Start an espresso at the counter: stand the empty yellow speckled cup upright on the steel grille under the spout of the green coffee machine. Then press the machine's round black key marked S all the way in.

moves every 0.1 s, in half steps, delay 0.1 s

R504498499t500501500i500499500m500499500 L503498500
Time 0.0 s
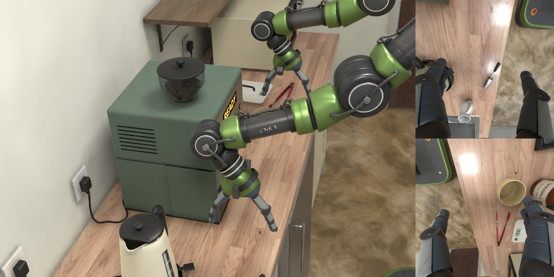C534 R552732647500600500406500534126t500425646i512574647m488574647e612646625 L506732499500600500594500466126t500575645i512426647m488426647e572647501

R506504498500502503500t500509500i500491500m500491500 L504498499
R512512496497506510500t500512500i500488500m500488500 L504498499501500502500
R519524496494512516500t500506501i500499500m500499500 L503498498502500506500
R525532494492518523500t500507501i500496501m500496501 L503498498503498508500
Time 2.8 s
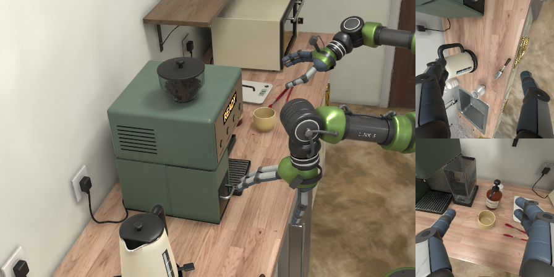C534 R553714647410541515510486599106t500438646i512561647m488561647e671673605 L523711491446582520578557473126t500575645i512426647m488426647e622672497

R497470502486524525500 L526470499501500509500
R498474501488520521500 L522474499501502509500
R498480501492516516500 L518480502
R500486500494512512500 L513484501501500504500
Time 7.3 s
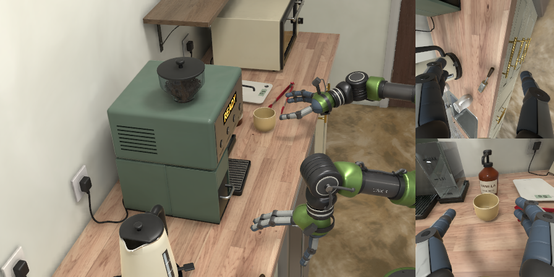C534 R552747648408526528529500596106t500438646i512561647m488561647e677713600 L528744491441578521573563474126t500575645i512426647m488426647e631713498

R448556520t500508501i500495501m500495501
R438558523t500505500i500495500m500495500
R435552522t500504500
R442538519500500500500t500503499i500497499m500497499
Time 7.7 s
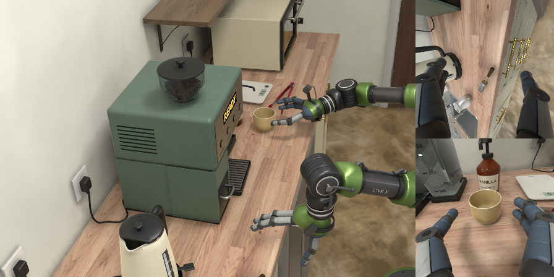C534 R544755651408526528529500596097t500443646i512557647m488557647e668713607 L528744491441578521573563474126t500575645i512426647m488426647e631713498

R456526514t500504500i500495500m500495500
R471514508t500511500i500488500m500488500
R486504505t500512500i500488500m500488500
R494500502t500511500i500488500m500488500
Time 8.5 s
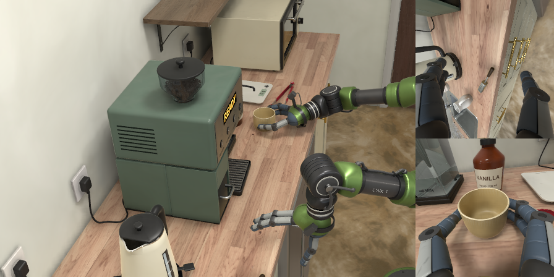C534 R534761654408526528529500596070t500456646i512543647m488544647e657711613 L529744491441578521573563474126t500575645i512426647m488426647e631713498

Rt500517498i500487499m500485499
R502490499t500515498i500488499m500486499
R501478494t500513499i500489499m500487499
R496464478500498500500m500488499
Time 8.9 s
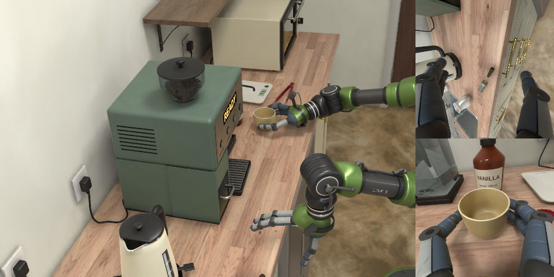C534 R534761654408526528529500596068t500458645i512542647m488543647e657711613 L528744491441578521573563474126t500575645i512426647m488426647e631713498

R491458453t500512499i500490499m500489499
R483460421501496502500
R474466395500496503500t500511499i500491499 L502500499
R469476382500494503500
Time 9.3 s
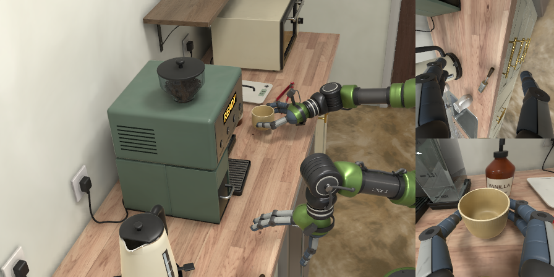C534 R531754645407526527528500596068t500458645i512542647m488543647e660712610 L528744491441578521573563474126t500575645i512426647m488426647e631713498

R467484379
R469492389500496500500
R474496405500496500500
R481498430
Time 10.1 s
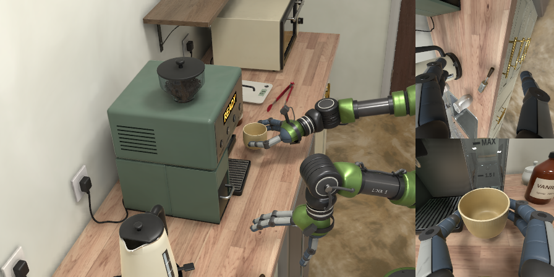C534 R523752617406526524525500597068t500457645i512542646m488543647e661712605 L528745491441578521573563474126t500575645i512426647m488426647e631713498

hold
hold
R496498484500498500500
R488498462
R475500434500496500500
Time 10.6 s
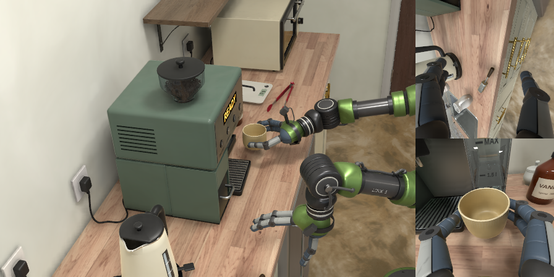C534 R522752616406526524524500597068t500457645i512542646m488543647e660712605 L528745491441578521573563474126t500575645i512426647m488426647e631713498

R465502417500494500500
R453504411
R443504410500494500500
R430500420
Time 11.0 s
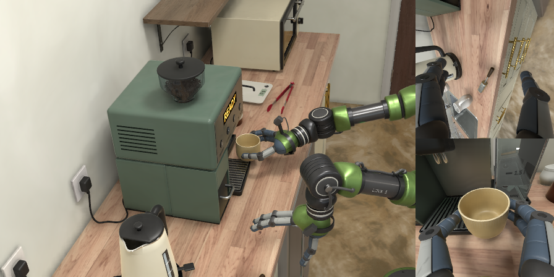C534 R515753601406526521522500598068t500457645i512542646m488543647e655711604 L528745491441578521573563474126t500575645i512426647m488426647e631713498

R424496432
R425496453500498500500
R433498472
R455504488
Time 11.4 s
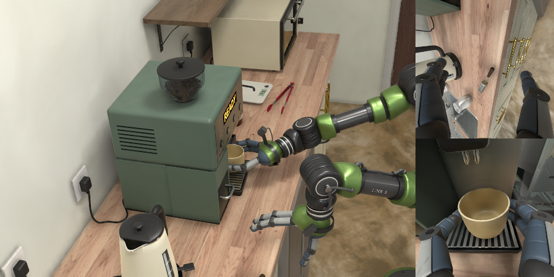C534 R503753590405526520520500598068t500457645i512542646m488543647e640707601 L528745491441578521573563474126t500575645i512426647m488426647e631713498

R475510496
R493512500
R498510501t500508500i500493500m500492500
R501506502t500503500i500498500m500497500
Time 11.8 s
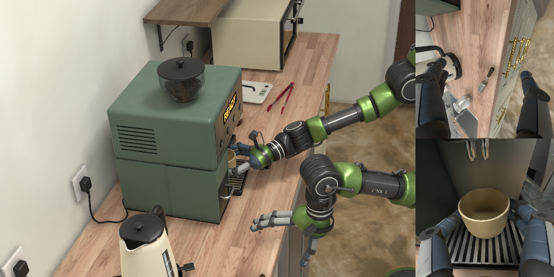C534 R497755589405526519520500598068t500457645i512542646m488543647e631703600 L528745491441578522573563474126t500575645i512426647m488426647e631713498

R503504500t500499500i500501500m500501500
Rt500498500i500502500m500502500
Rt500497500i500503500m500503500
Rt500496500i500504500m500504500
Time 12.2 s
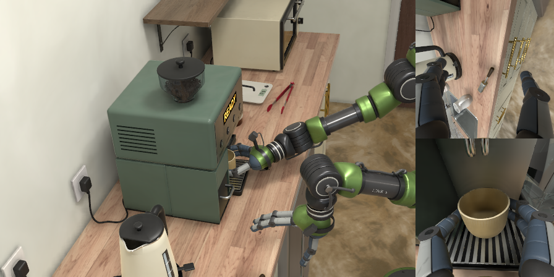C534 R497756589405526519520500598072t500455645i512544647m488545647e630702600 L528745491441578522573563474126t500575645i512426647m488426647e631713498

Rt500489500i500510500m500510500
Rt500491500m500508500
hold
hold
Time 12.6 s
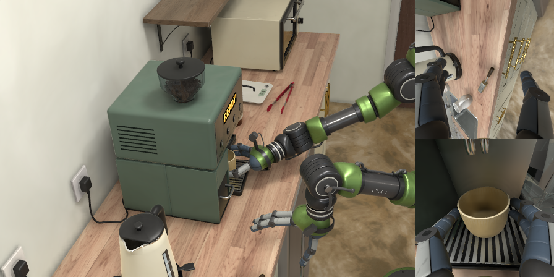C534 R497756589405526519520500598090t500446646i512552647m488553647e630702600 L528745491441578522573563474126t500575645i512426647m488426647e631713498

R512496499
R522494496
R541492492
R557488491
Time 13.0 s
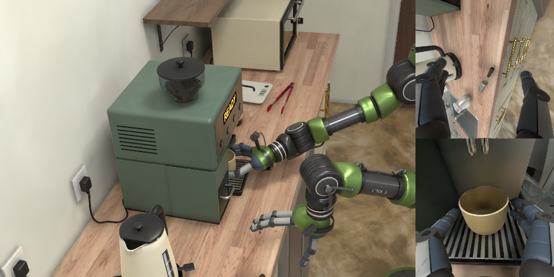C534 R499756588405526519520500598092t500445645i512554647m488554647e632703600 L528745491441578522573563474126t500575645i512426647m488426647e631713498

R563478489
R556464489
R548448488
R541438488
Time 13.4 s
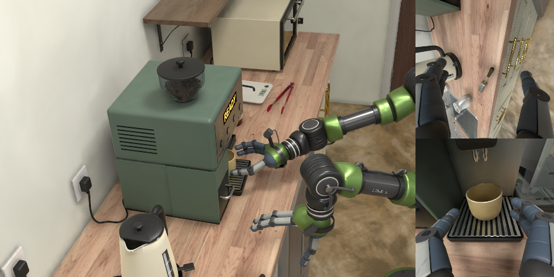C534 R508753586405526519520500598092t500445645i512554647m488554647e645708600 L528745491441578522573563474126t500575645i512426647m488426647e631713498

R537430486
R534426485498502501500
R530426483498504501500
R527428483500506500500
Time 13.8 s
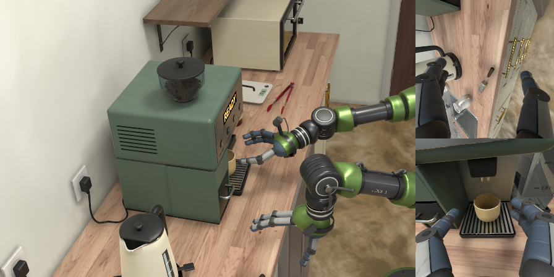C534 R514742584405526519520500598092t500445645i512554647m488554647e655711601 L528745491441578522573563474126t500575645i512426647m488426647e631713498

R523434481501508502500
R520438480501510502500
R518446480500510500500
R516448481500512500500
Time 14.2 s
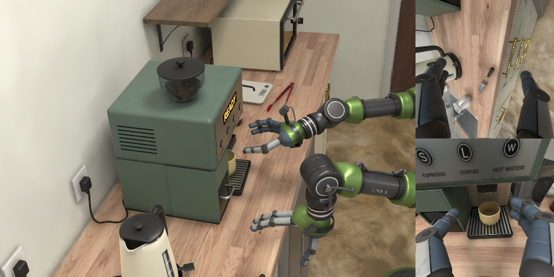C534 R518729580406526524525500597092t500445645i512554647m488554647e660712600 L528745491441578522573563474126t500575645i512426647m488426647e631713498

R513452481500512500500
R513456481498514501500
R510458480498514501500
R510458480500516500500
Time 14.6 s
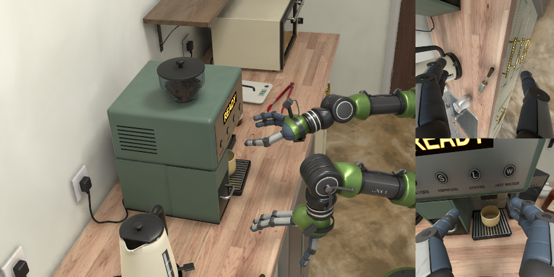C534 R520722577408526530531500595092t500445645i512554647m488554647e660712599 L528745491441578522573563474126t500575645i512426647m488426647e631713498

R509458479500516500500
R512460479500516500500
R510464480500516500500
R510468483501514502500
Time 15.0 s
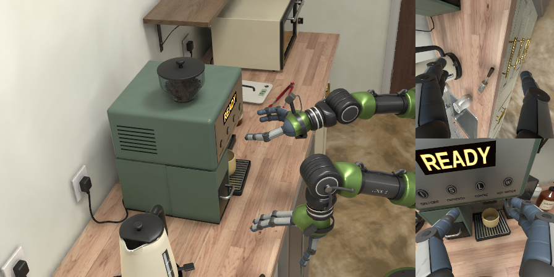C534 R522714573412526539541500591092t500445645i512554647m488554647e659711598 L528745491441578522573563474126t500575645i512426647m488426647e631713498

R508474487501512502500
R506480491498508501500
R505488494
R503494498500502500500
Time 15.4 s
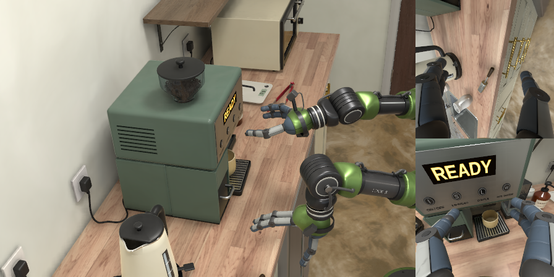C534 R523710571414526545546500589092t500445645i512554647m488554647e657711596 L528745491441578522573563474126t500575645i512426647m488426647e631713498

hold
hold
hold
R490500507
R475500510
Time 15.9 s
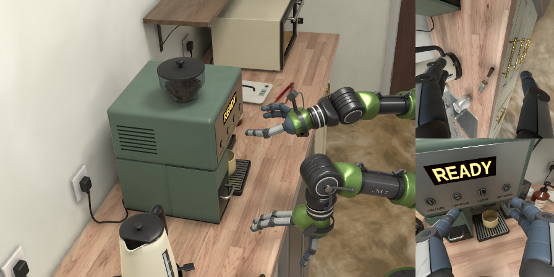C534 R523710571415526546547500588092t500445645i512554647m488554647e657711595 L528745491441578522573563474126t500575645i512426647m488426647e631713498

R460500516
R453502517
R457502516
R465500513
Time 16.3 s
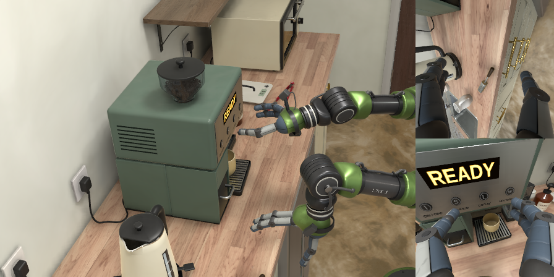C534 R517710573415526546547500588092t500445645i512554647m488554647e652710594 L528745491441578522573563474126t500575645i512426647m488426647e631713498

R475498510
R481496508
R489498505
hold
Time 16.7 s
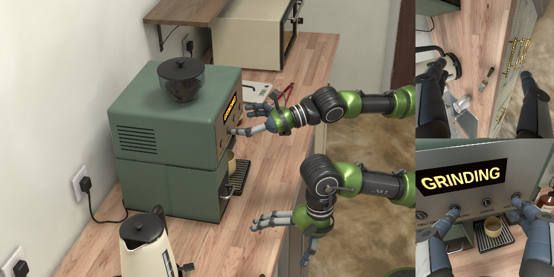C534 R512710574415526545547500588091t500445645i512554647m488554647e648709594 L528745491441578522573563474126t500575645i512426647m488426647e631713498

hold
Rt500498500
hold
R496498505
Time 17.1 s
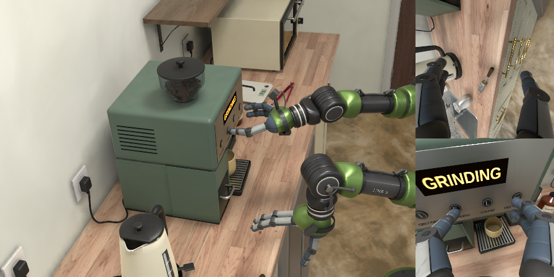C534 R512710574414526544546500589090t500446645i512554647m488554647e648709594 L529744491441578522573563474126t500575645i512426647m488426647e631713498

R511498502t500497501
R533498494t500494501i500503500m500503500
R562498483t500485500i500512500m500512500
R586498475t500480499i500520500m500520500
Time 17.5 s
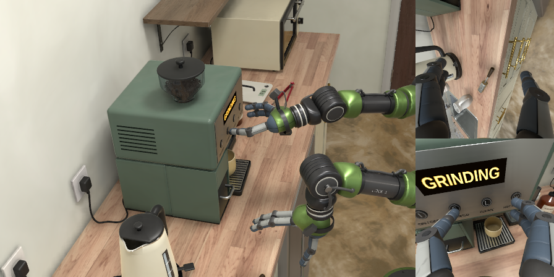C534 R512710574414526545546500589092t500445646i512554647m488554647e649709594 L528745491441578522573563474126t500575645i512426647m488426647e630713498

R592496473t500487500m500516500
R582496478t500492500
R560498484t500498500m500502500
R539500489
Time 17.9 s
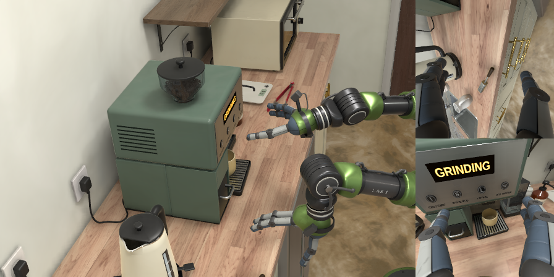C534 R527710570415526545547500588126t500426646i512574647m488573647e660712596 L529744491441578522573563474126t500575645i512426647m488426647e631713498

R521500495
hold
hold
hold
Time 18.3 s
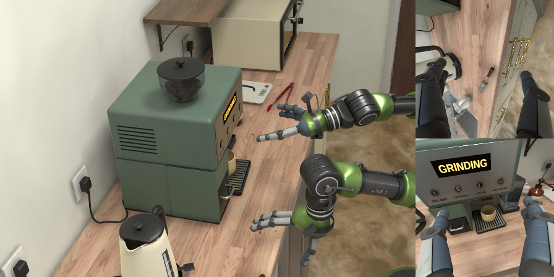C534 R532710568415526546547500588126t500425645i512574647m488574647e663712597 L528745491441578522573563474126t500575645i512426647m488426647e631713498

hold
hold
hold
hold
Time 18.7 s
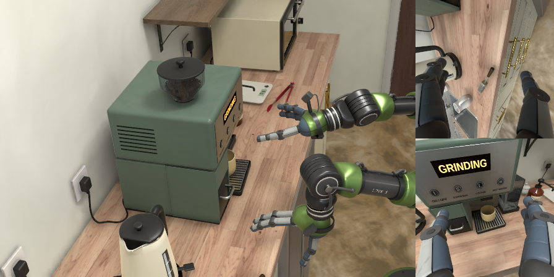C534 R532710568415526546547500588126t500425645i512574647m488574647e663712597 L528745491441578522573563474126t500575645i512426647m488426647e631713498

hold
hold
hold
hold
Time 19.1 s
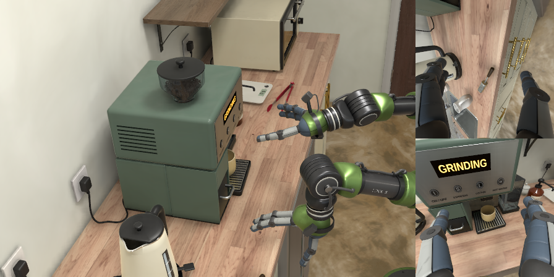C534 R532710568415526546547500588126t500425645i512574647m488574647e663712597 L528745491441578522573563474126t500575645i512426647m488426647e631713498

done
